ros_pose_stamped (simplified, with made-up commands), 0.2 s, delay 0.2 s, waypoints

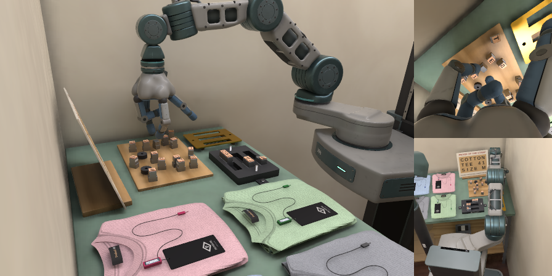R 638 -81 60, 0 0 -100, -45 89 0, 22, tips 0 -20 157, 126 0 136, 0 21 158, 23 0 98. Base. Camera 650 702 353, -18 -91 -37, -98 19 2
pose: {position: {x: 0.6381, y: -0.0810, z: 0.0602}, orientation: {x: -0.231, y: 0.973, z: 0.000, w: 0.001}}
gripper: {position: 0.0216}
thumb: {thumb_x: 0.0000, thumb_y: -0.0200, thumb_z: 0.1575}
index: {index_x: 0.1262, index_y: 0.0000, index_z: 0.1358}
middle: {middle_x: 0.0000, middle_y: 0.0206, middle_z: 0.1578}
ring: {ring_x: 0.0234, ring_y: 0.0000, ring_z: 0.0980}
base: {forward: 0.0000, left: 0.0000, turn_left: 0.000}

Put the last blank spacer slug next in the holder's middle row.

pose: {position: {x: 0.6373, y: -0.0803, z: 0.0416}, orientation: {x: -0.233, y: 0.973, z: -0.001, w: 0.001}}
gripper: {position: 0.0219}
thumb: {thumb_x: 0.0000, thumb_y: -0.0208, thumb_z: 0.1576}
index: {index_x: 0.1263, index_y: 0.0000, index_z: 0.1357}
middle: {middle_x: 0.0000, middle_y: 0.0208, middle_z: 0.1570}
ring: {ring_x: 0.0233, ring_y: 0.0000, ring_z: 0.0979}
base: {forward: 0.0001, left: 0.0000, turn_left: 0.000}
